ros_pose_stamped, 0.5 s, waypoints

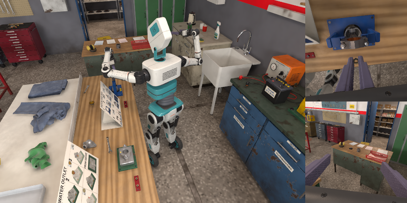R 390 -495 563, 98 8 -19, 7 -100 -6, 128. L 558 221 242, 0 -13 -99, 92 -39 5, 12. Base. Camera -1095 954 1235, 63 -46 -62, -61 -79 -2
right_pose: {position: {x: 0.3903, y: -0.4952, z: 0.5632}, orientation: {x: -0.771, y: -0.007, z: -0.635, w: 0.047}}
right_gripper: {position: 0.1280}
left_pose: {position: {x: 0.5578, y: 0.2214, z: 0.2417}, orientation: {x: 0.832, y: 0.551, z: -0.038, w: 0.053}}
left_gripper: {position: 0.0118}
base: {forward: 0.0000, left: 0.0000, turn_left: 0.000}

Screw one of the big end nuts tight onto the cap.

right_pose: {position: {x: 0.3901, y: -0.4951, z: 0.5634}, orientation: {x: -0.771, y: -0.008, z: -0.635, w: 0.048}}
left_pose: {position: {x: 0.6002, y: 0.2369, z: 0.2488}, orientation: {x: 0.681, y: 0.732, z: 0.001, w: 0.003}}
left_gripper: {position: 0.0000}
base: {forward: -0.0002, left: -0.0001, turn_left: 0.000}
